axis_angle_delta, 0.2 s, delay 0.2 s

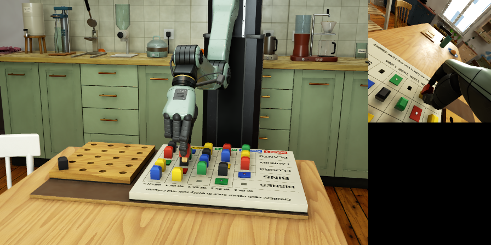R 729 -11 120, 2 0 -100, 100 4 2, 9, tips 19 37 148, 21 76 150, 8 54 76, -13 52 67. Camera 1775 248 463, -94 -23 -25, -24 97 1

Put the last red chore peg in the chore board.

position: 1.1 4.2 -3.7; rotation: 0.14 -0.05 0.99 1.5; gripper: 0.0; thumb: 0.1 1.4 -0.4; index: 0.2 -1.4 -0.4; middle: 0.0 0.0 0.0; ring: 0.0 0.0 0.0
